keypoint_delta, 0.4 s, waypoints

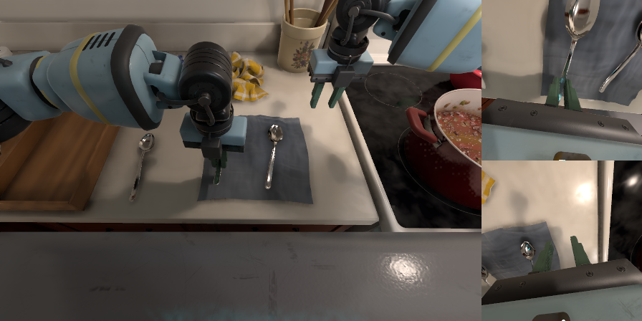R 203 354 398, 0 100 -1, 100 0 1, 35. L -47 387 246, -1 100 0, 99 1 -10, 10. Base. Head 0 57. Camera 1361, 0 84 54, 100 0 0

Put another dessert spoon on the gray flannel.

R501500500499500500499501500 L576497504496501502505501501 B500500500
